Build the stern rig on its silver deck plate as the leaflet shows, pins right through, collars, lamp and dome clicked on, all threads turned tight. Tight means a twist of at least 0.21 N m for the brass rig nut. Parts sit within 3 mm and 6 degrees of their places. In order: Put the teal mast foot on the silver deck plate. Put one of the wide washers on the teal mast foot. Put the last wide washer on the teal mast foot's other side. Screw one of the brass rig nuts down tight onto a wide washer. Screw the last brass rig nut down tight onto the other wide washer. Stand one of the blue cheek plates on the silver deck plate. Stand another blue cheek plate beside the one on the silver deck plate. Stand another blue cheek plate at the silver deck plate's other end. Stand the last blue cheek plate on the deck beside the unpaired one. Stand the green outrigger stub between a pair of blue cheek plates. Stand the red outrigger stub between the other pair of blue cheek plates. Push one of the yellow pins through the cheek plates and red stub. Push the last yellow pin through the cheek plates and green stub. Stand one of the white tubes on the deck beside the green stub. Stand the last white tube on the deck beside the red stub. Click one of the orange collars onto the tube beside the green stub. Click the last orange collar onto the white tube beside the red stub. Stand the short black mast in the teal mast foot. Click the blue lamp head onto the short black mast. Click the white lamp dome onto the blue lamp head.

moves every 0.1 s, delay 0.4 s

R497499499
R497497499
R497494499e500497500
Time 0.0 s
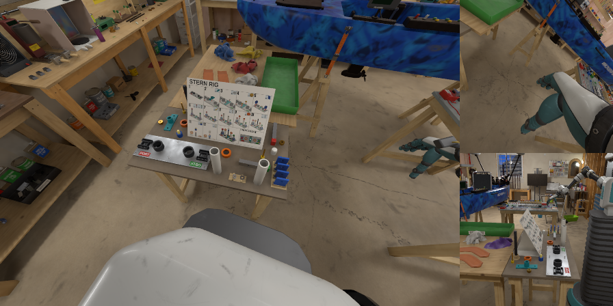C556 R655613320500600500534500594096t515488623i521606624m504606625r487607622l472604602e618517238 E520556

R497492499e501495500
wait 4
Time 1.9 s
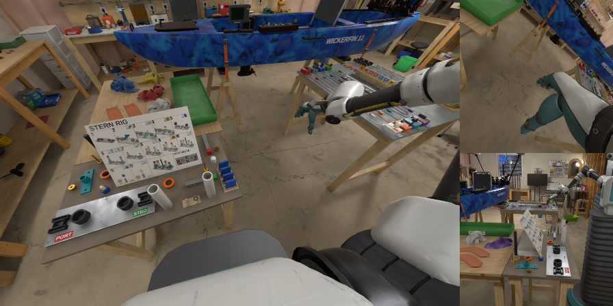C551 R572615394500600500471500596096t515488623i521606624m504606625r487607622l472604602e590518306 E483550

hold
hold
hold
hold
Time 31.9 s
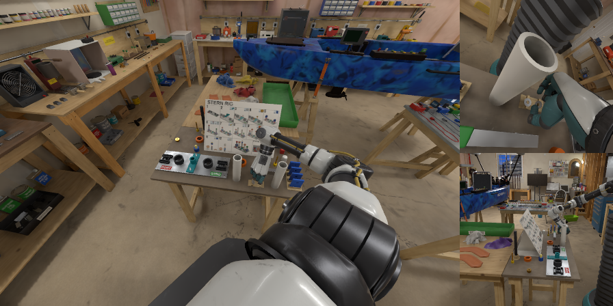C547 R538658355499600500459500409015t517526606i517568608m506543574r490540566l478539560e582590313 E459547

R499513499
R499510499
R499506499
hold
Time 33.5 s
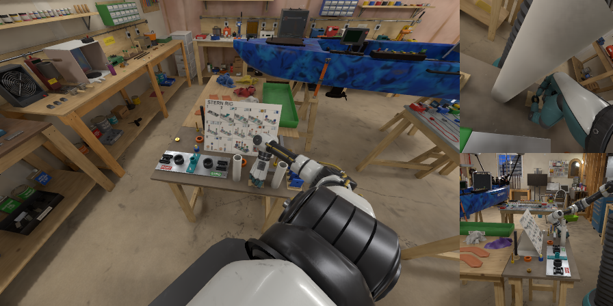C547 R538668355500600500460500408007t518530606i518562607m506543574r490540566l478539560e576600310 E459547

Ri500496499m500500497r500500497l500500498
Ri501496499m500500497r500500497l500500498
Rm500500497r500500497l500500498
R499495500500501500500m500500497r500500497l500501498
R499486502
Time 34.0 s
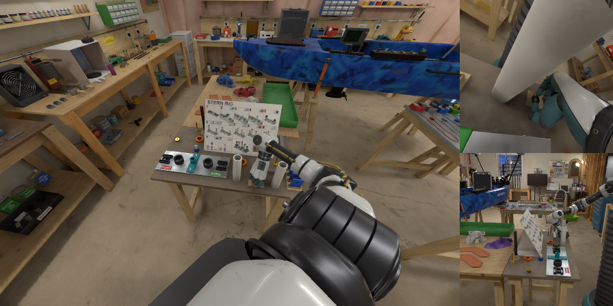C547 R538668355500600500460500408007t518531606i518562607m506544571r490540563l479539557e576600310 E459547

R497479511502504500500m500500497r500501498l500501498
R493477523504508500500
R488477536505513500500
R483477546505518500500m500501499r499501499
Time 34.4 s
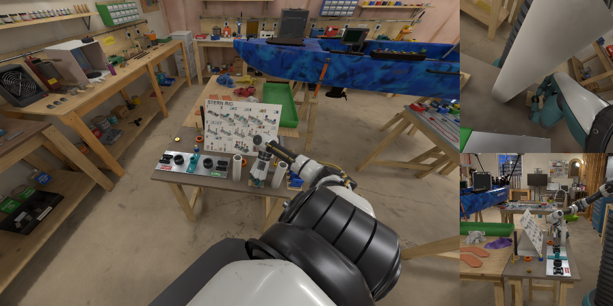C547 R538668355500600500460500408007t518531607i518562608m506544568r490540560l479540555e576600310 E459547

R474477550504521499500
R463478548501523498500
R450480538498522497500
R440485525496518496500
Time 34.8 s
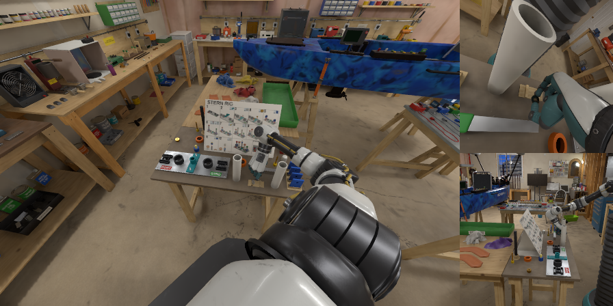C547 R535660364500600504451504413007t518531607i518562608m506544565r490541558l478541553e575596315 E459547

R434491511495514496500
R431496502496511496500
R431500495497509497500
R434503491499507499500
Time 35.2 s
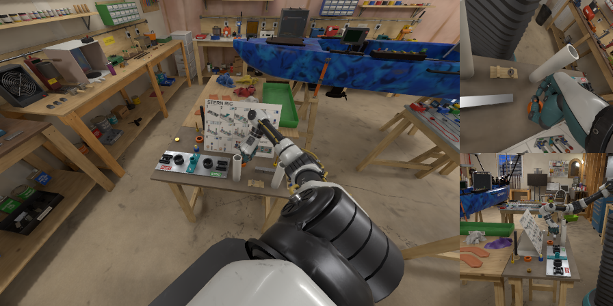C547 R522651383504600505427506432007t518531607i518562608m506545564r490541558l478541553e556600324 E459547

R434506488500507500500
R435509486501507501500
R436510485501507502500
R439512484502507504500
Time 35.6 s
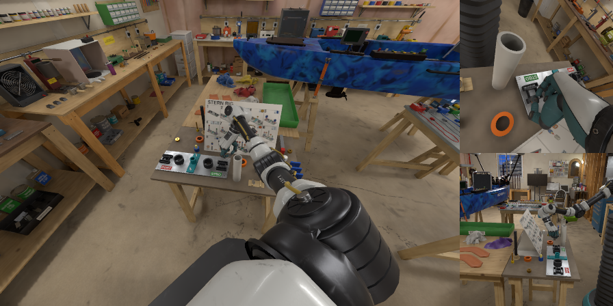C547 R496650386509600497417506445007t518531607i518562608m506545564r490541558l478541553e531602327 E459547

R447511485503507505500
R455511486503506505500
R466508489502505504500
R476507492502504503500
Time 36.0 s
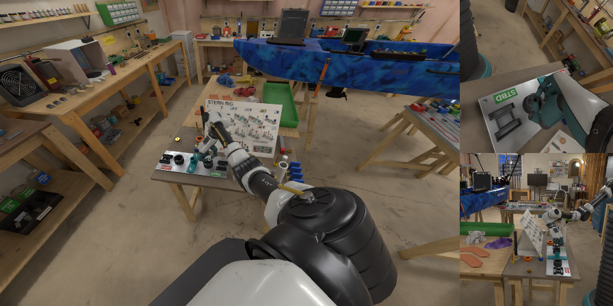C547 R469654381508600496412505453007t518531607i518562608m506545564r490541558l478541553e514604324 E459547

R486504495
R494501497501501501500
hold
R500498498500500501500
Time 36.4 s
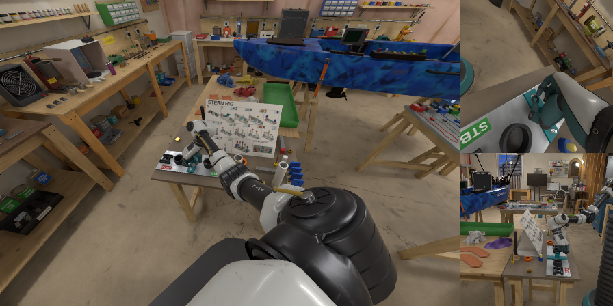C547 R450659376502600498408501461007t518531607i518562608m506545564r490541558l478541553e504607318 E459547

hold
hold
hold
hold
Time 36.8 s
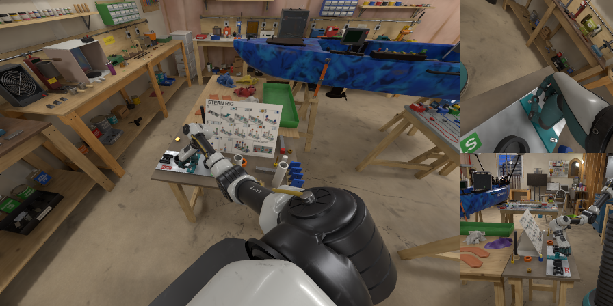C547 R446660375500600500407500463007t518531607i518562608m506545564r490541558l478541553e503607317 E459547

hold
R501498498
hold
hold
Rt501503498r500501500
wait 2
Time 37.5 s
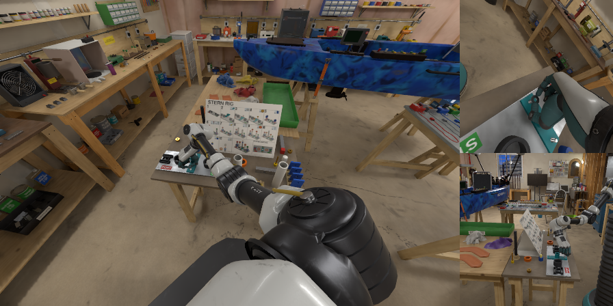C547 R446660375499600499407499463007t518531607i518562608m506545564r490541558l478541553e503607317 E459547

R500501499499500501500
R500505499498500502500
R501506499
R501506499
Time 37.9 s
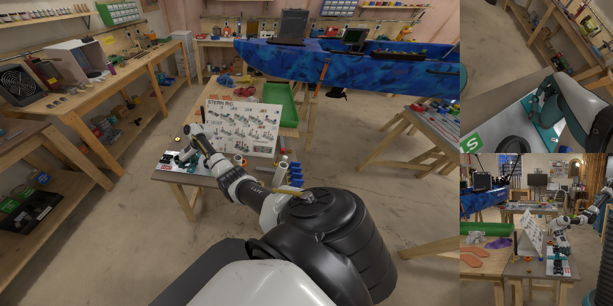C547 R446660375500600499407499463007t519531606i518562608m506545564r490542558l478541553e503608317 E459547

R500506498
R500507498
R500504498
hold
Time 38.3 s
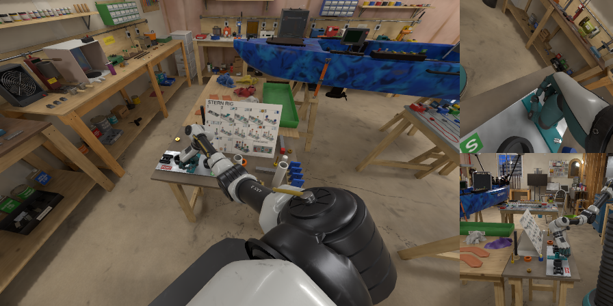C547 R446663375498600497407497463007t519531606i518562608m506545564r490542558l478541553e503607317 E459547

hold
hold
hold
Rt500501499i500498499
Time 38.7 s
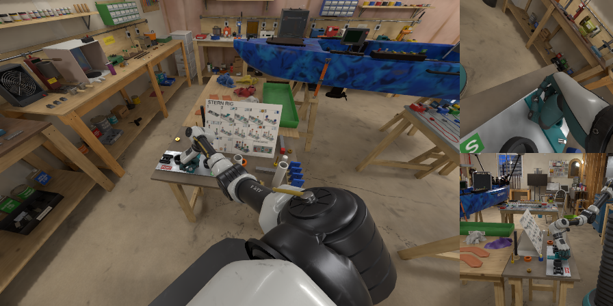C547 R447666375498600497407497463007t519531606i518562608m506545564r490542558l478541553e503606318 E459547

Rt501500500i500499500
Rt500498500i500502500
Rt500495501i500505500
Rt499494501i499507500m500499503r500500502l500500502
Rt499496500i499505500m500499506r500500503l500499504
Rm500499507r500500504
Rt499500499m500500506r500500503l500500503
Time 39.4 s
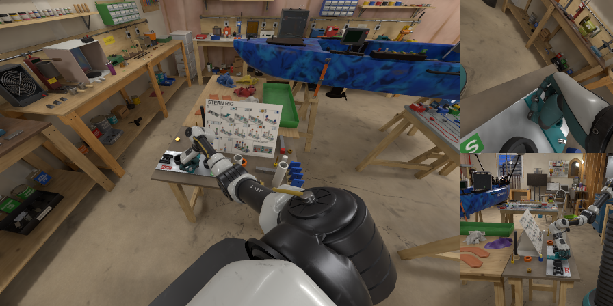C547 R447666375498600497407497463008t519531606i518562608m506545564r490542558l478541553e503607318 E459547

R500493499m500500504l501500502
R500484499r500500502
R503479496500499501500r500500502l501500501
R510480489500496503500m500500501l500500501
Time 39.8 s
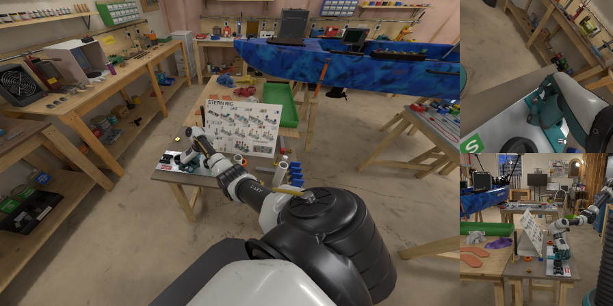C547 R447666375498600497407497463016t518525607i517569608m506543570r490542561l478540556e503607318 E459547

R520483481500492505500
R532484473500488507500r500499501l500499501
R542484467501484507500
R549484464502482506500r500499501
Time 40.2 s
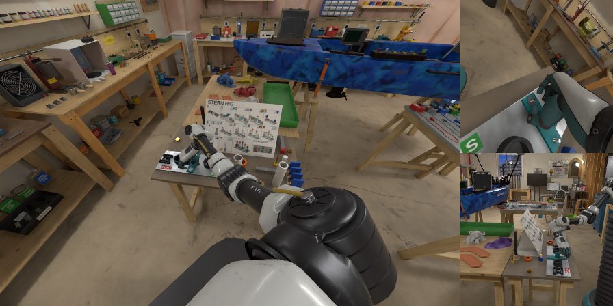C547 R447661375497600498407497463016t517525606i517569608m506543573r490542563l479540558e504608317 E459547

R551484463503481505500r500499501
R552484463503480503500
R553485463503478502500
R553487465503477502500
